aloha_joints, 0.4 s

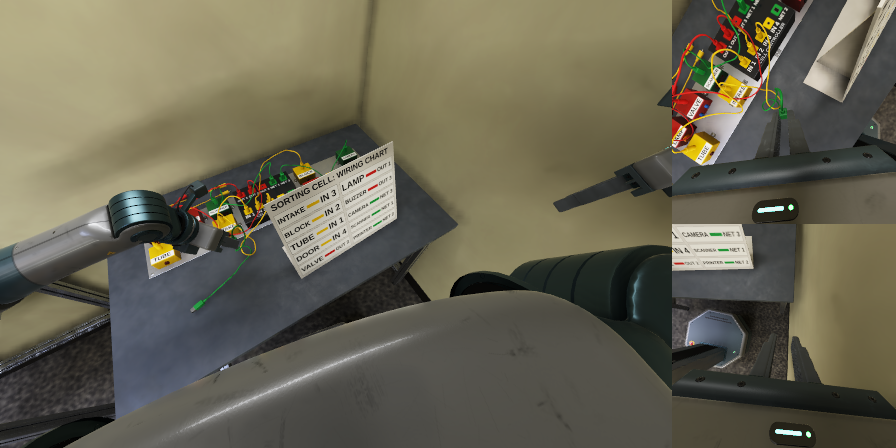R joints 106 127 -82 135 -83 97 4, 227 -583 1147, 25 2 -97, 8 -100 0, 28. L joints 60 49 -75 136 -123 85 45, 473 159 976, 25 -19 -95, -62 -78 -1, 13. Torso joints 815. Base. Head -19 58. Camera 117 -24 1525, 49 -17 -85, -33 -95 0
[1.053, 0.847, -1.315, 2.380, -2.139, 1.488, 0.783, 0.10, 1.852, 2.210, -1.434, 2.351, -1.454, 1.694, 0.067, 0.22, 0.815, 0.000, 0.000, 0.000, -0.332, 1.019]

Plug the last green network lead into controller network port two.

[1.031, 0.905, -1.306, 2.294, -2.088, 1.216, 0.361, 0.05, 1.852, 2.210, -1.435, 2.351, -1.454, 1.694, 0.067, 0.22, 0.815, 0.000, 0.000, 0.000, -0.332, 1.019]
